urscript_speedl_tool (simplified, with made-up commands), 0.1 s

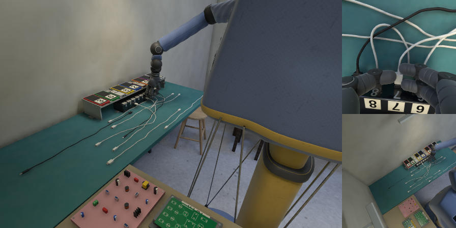R -106 600 1315, -10 99 13, -53 6 -85, 5, tips 0 -16 159, 15 9 162, -15 15 161. Base. Camera 629, 3 49 87, 100 -5 0

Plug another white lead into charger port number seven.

speedl(in_tool([-0.019, 0.005, 0.003, 0.00, 0.00, 0.00]), a=5)
rq_move(255)
set_thumb([0.000, 0.000, 0.000])
set_index([0.000, 0.000, 0.000])
set_middle([0.000, 0.000, 0.000])
set_base([0.000, 0.000, 0.00])
